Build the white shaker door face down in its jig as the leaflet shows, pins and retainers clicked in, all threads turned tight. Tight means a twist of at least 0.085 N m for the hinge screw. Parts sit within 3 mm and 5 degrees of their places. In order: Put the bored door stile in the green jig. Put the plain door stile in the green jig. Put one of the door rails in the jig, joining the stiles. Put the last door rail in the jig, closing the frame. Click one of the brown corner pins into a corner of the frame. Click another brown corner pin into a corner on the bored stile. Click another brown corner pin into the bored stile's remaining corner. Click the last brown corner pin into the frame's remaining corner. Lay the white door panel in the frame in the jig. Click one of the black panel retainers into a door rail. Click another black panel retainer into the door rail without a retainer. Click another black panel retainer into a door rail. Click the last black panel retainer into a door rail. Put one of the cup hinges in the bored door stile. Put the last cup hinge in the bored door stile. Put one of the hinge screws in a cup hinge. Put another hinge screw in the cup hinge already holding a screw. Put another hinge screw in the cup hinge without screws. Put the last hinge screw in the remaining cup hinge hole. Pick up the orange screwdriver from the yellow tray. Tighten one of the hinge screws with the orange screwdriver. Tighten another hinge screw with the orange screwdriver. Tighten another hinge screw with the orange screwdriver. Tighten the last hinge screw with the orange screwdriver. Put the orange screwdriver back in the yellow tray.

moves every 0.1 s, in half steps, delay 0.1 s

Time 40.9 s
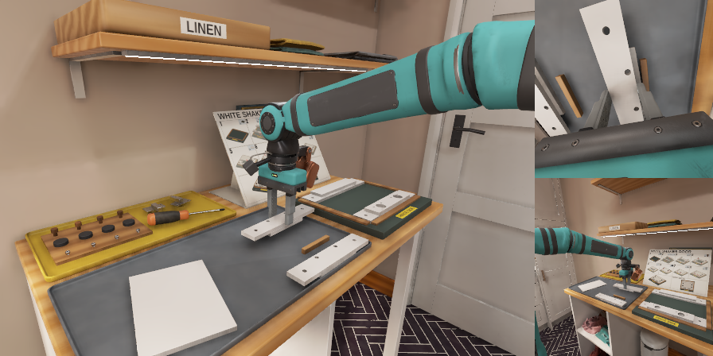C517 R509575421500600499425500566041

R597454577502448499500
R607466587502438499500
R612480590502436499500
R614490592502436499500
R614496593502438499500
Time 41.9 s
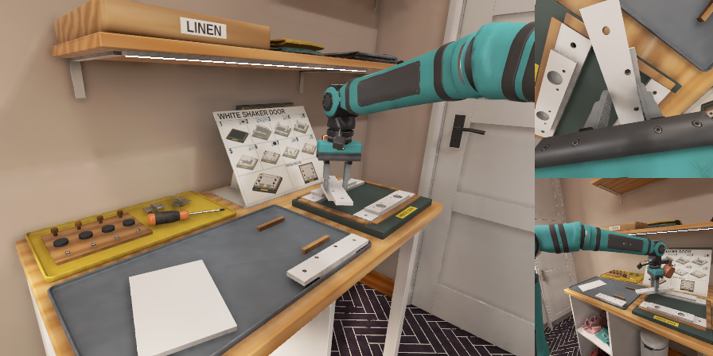C517 R551568455500600499400500493041

R616500592502442498500
R615500592502440498500
R614502593500440498500
R613504593500436500500
R610506589500436500500
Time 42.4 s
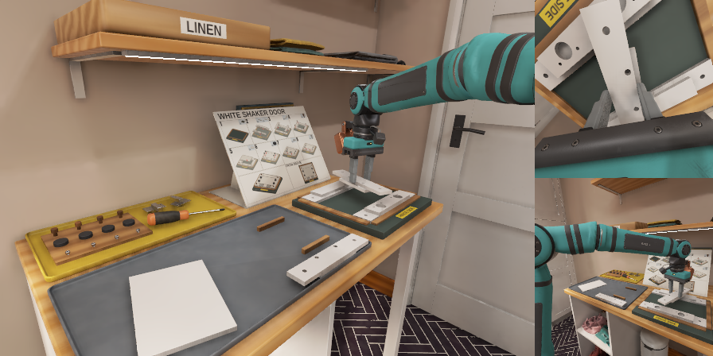C517 R573568474500600500411500454041

R604510585500440500500
R590516571501454498500
R571520556501470498500
R545518534
hold
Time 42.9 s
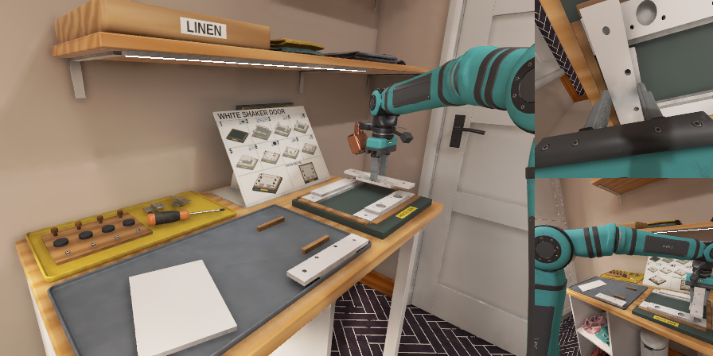C517 R589571487500600500428500430041

hold
hold
hold
R500506497499502499500
R500514497497502497500
R500520497496502496500
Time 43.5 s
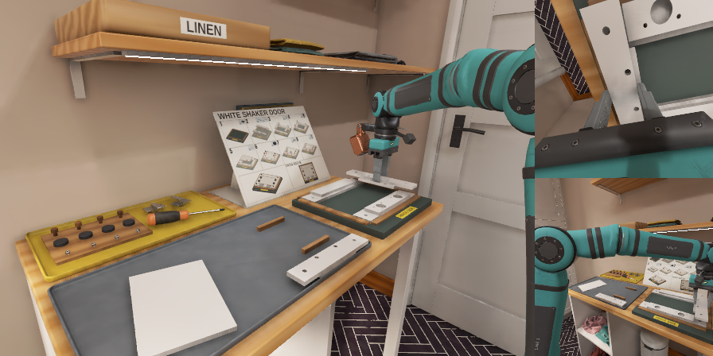C517 R591572488501600500429500430041

R500520497496502496500
R499514499
R499508501
R497504503
R499502501503500503500
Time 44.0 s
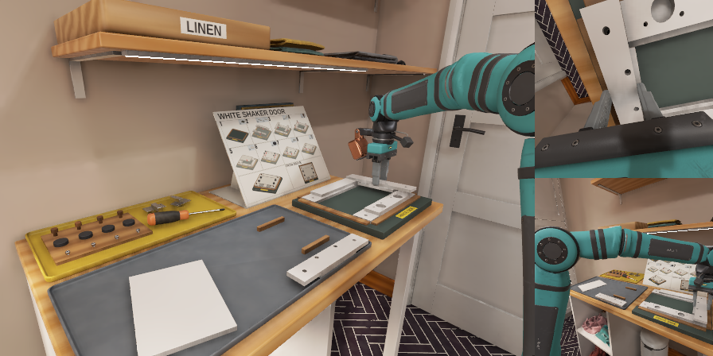C517 R590575488503600498428500431041

R499502499504500504500
R500504497
R500502494504500504500
R499502496
R500502494
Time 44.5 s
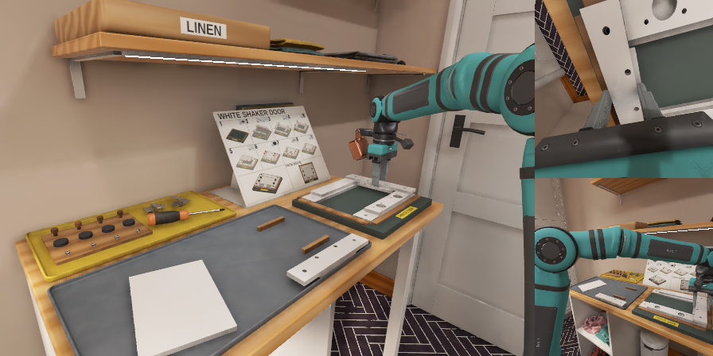C517 R590575488500600500428500431041

hold
R500506497
R500508497
R500510497
R501510499
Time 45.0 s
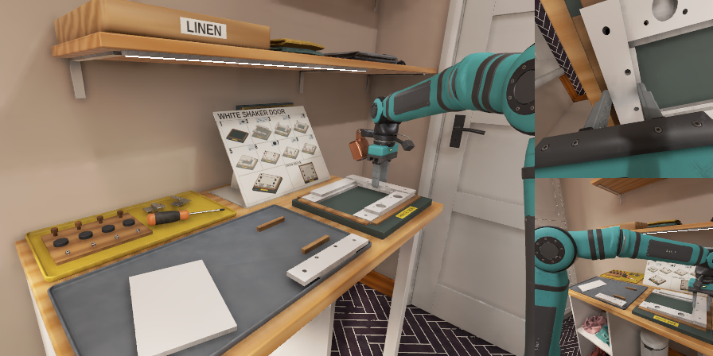C517 R590577488500600500428500431041

hold
hold
hold
R499502499500500500512
hold
hold
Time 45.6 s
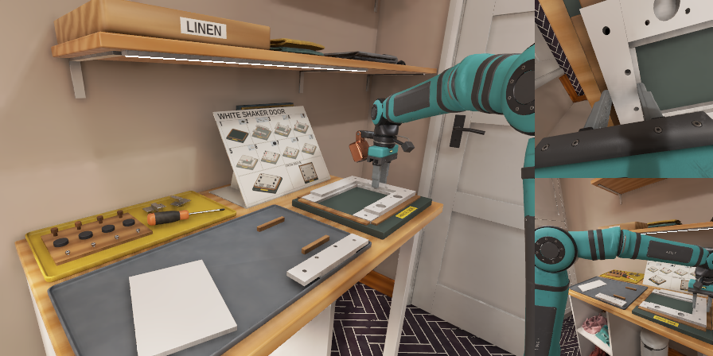C517 R590577488500600500428500431052

hold
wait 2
R501488499
R499478496
R490470479501498499500
R476470455500492500500
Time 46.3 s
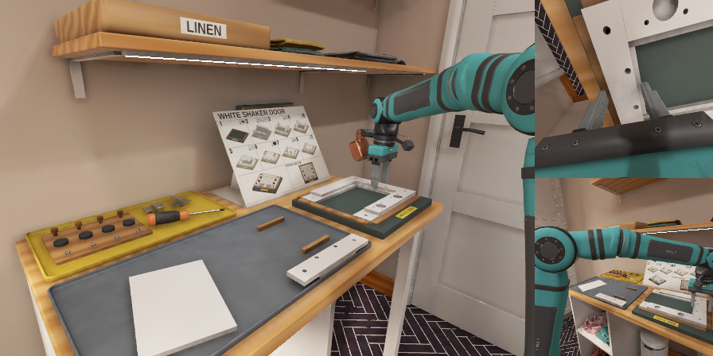C517 R590575488500600500428500431053

R458476423500474500500
R443482399500454500505
R432488380500440500500
R426494372500436500500
R425498367500438500500
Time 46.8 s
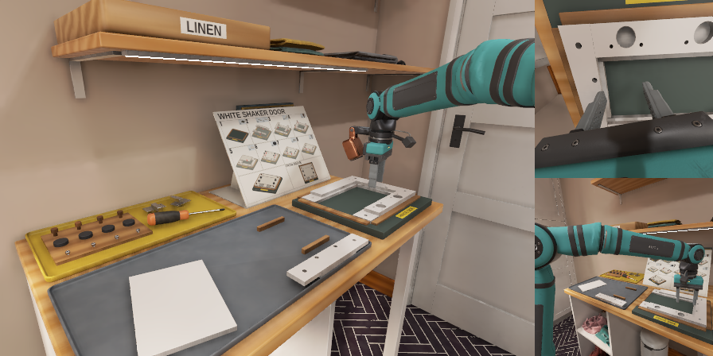C517 R579571469500600500450501414058

R424500366500440500500
R423500366498440501500
R424500366498440501500
R424502366498440501500
R424502364498440500500
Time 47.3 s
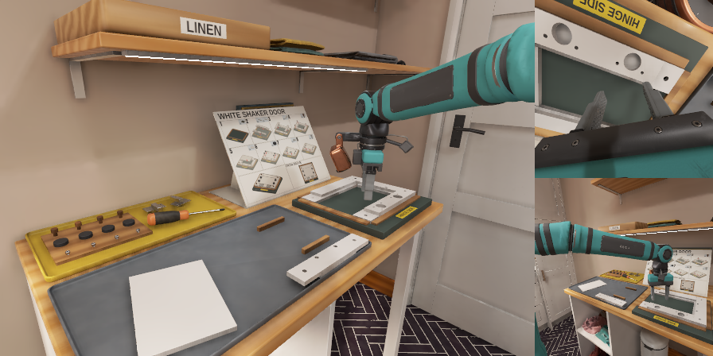C517 R565571444501600500488500401058

R423500364500440502500
R425500365500440502500
R424500364500440502500
R424500365498440502500
R424500365498440502500
